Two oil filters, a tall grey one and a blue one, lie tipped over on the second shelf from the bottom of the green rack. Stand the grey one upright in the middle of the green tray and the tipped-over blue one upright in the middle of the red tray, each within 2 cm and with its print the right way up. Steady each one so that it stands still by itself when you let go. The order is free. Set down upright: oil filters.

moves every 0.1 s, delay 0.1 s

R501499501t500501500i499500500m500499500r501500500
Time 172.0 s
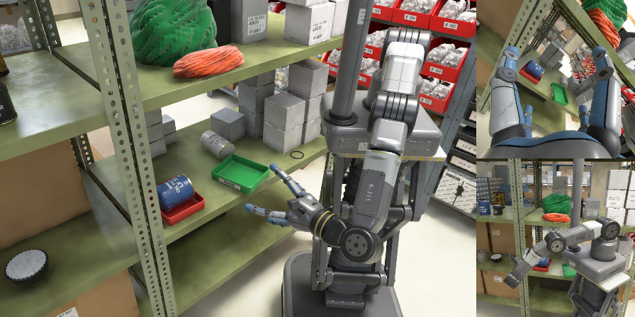C535 R520636408432506573573508568126t500427623i572500623m500572623r428500623e579587415

R502495501498501499500t500512500i488500500m500488500r512500500
R503490500495503497500
R505485500493505496500t500511499i490500499m500490499r510500499
R507481501491507495500t500507499i490500499m500490499r510500499
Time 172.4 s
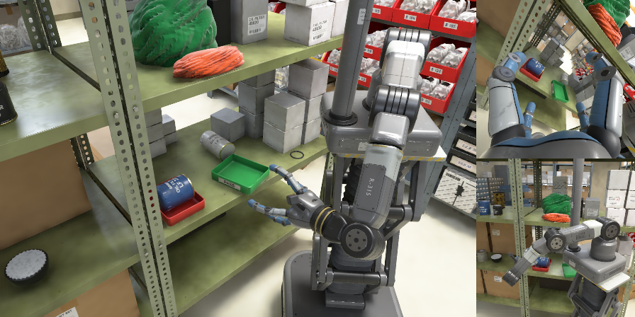C535 R520634408434512574575508566110t500438624i561500624m500561624r439500624e579584414

R510477501489509494500t500506500i489500500m500489500r511500500
R514474501487510493500t500505500i488500500m500488500r512500500
R517472502487511493500t500505500i488500500m500488500r512500500
R519471502487511493500t500506500i488500500m500488500r512500500
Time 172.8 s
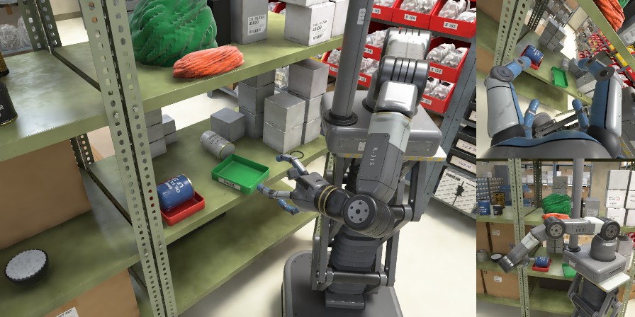C535 R525624408446531578584511553090t500446623i549500623m500549623r451500623e578569414

R521470503487511493500t500508500i488500500m500488500r512500500
R524469503487511493500t500509500i488500500m500488500r512500500
R526468504487512493500t500509500i488500500m500488500r512500500
R528467505487512493500t500511500i488500500m500488500r512500500
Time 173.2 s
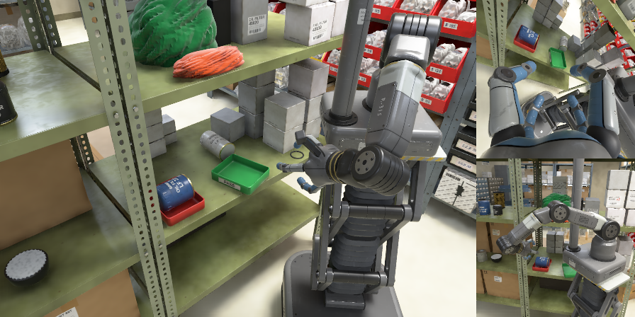C535 R535612409463551578592511537067t500455623i536500623m500536623r464500623e580550418

R529466505487511493500t500512500i488500500m500488500r512500500
R530465506487511492500t500512500i488500500m500488500r512500500
R532464507487511492500t500512500i492500500m500492500r508500500
R534464508487511492500t500512500i494500500m500494500r506500500
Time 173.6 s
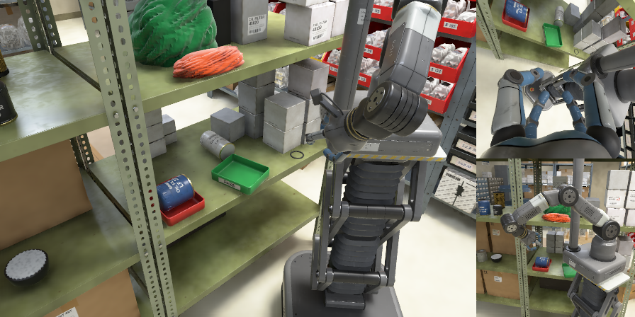C535 R548598411482569570598506519040t500469623i522500624m500522624r478500624e583533427

R535464509487510492500t500512500i495500500m500495500r505500500
R536464511487510492500t500503498i492500497m500492497r508500497
R537463512486510491500t500509495i482500491m500482491r518500491
R537463513486509491500t500503499i495500498m500495498r505500498
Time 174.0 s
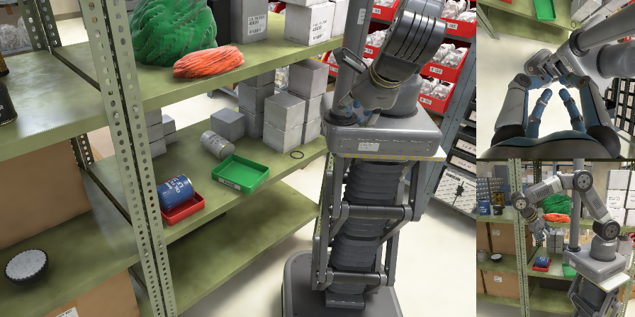C535 R563583415500583556600497504022t500480622i515500622m500515622r485500622e589518441

R538464515486508490500t500509498i492500496m500492496r508500496
R539466516487507490500t500511496i489500493m500488493r511500493
R540467518487507490500t500498503i508500504m500508504r492500504
R540468519487506490500t500494504i510500505
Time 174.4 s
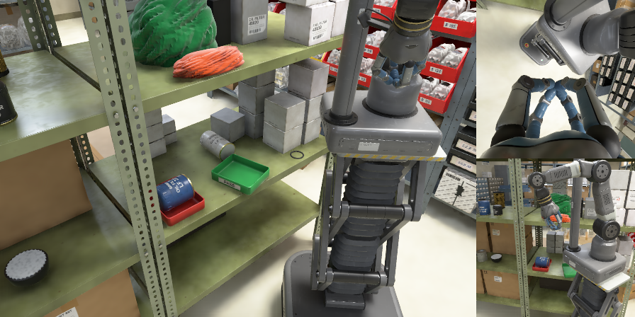C535 R580569420518591536598483495004t500490619i506500618m500507619r494500618e597508459

R540469520486506490500
R541470521486505490500
R539474522487504491500
R535478521488503492500
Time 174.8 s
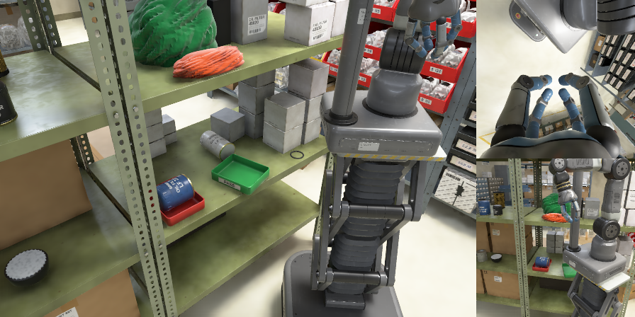C535 R597556428533593514594468492020t500483623i516500623m500516623r484500623e606505480

R530482518489501493500
R525486515491501494500
R517492510495501495500
R507496504
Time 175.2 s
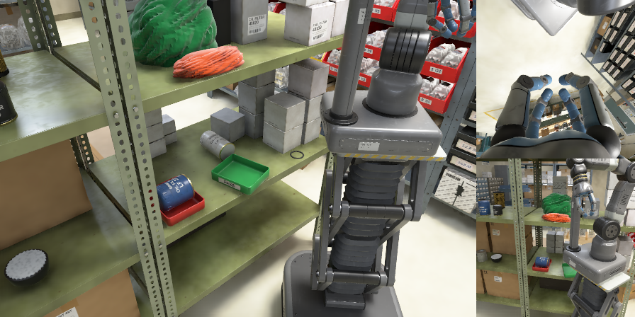C535 R609549436542591499591458495020t500483623i516500623m500517623r484500623e614508496

hold
R500499499500499500500
hold
hold
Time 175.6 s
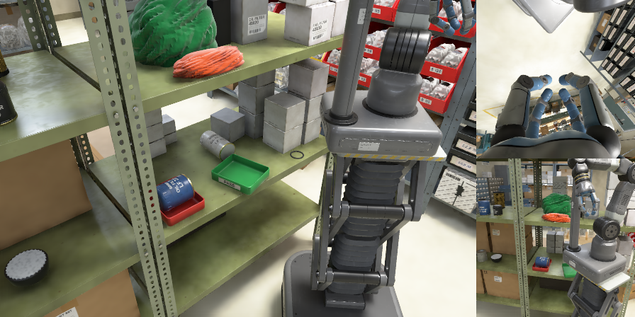C535 R610549436543590498590457496020t500483623i516500623m500517623r484500623e615509498

R501501500
R501504500e500504500
R501507500e500509500
R501511500e500514500
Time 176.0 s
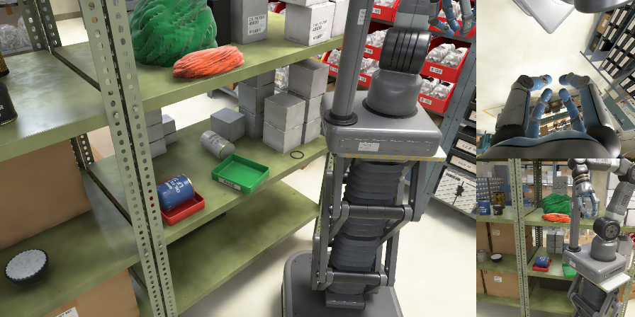C535 R610550436543590499590457496020t500483623i516500623m500517623r484500623e615509498

R501514500e500517500
R501518500e500520500
R501522500e500522501
R501525500e500522501
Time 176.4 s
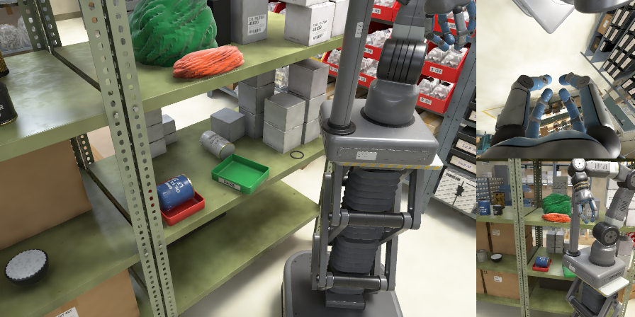C535 R610558436543590499590457496020t500483623i516500623m500517623r484500623e615516498

R501523500e500521501
R501521500e500520501
R501518500e500520500
R501517500e500520500
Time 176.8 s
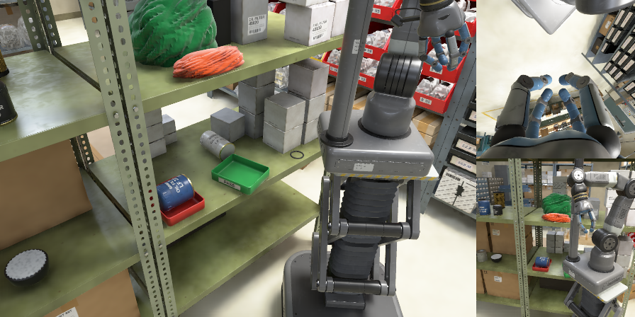C535 R610569436543590499590457496020t500483623i516500623m500517623r484500623e615525498

R501519500e500520500
R501519500e500520500
R501519500e500520500
R501518500e500520500
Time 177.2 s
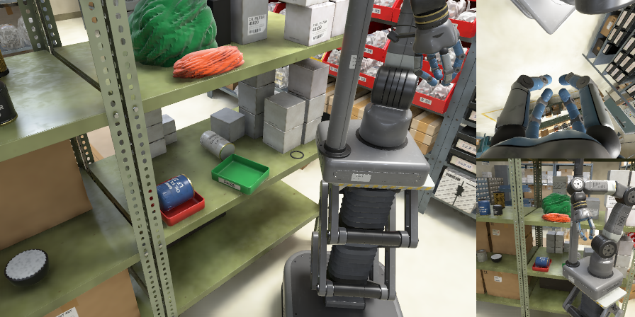C535 R610577436543590499590457496020t500483623i516500623m500517623r484500623e615534498

R501520499e500520500
R501519499e500520500
R501518500e500520500
R501520500e500521501
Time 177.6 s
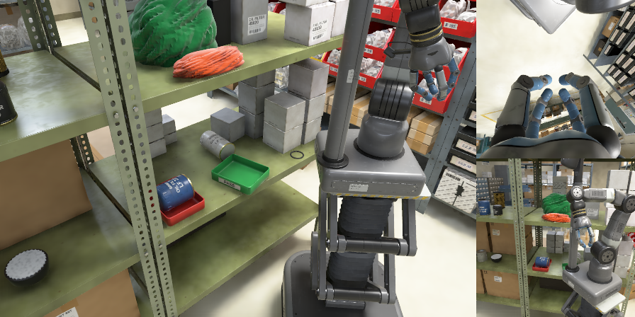C535 R610586436543590499590457496020t500483623i516500623m500517623r484500623e615543498

R501520500e500521501
R501520500e500521501
R501519500e500521500
R501520500e500521500
